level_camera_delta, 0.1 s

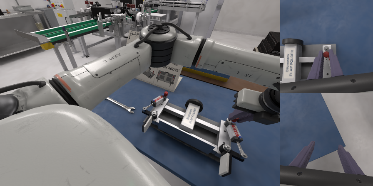R 506 338 -89, 30 92 24, 45 8 -89, 70. L 357 359 258, 18 91 38, 90 1 -43, 17. Base. Camera 482, 0 67 74, 100 0 0

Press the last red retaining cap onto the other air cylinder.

R500500500 L500501501500500500483
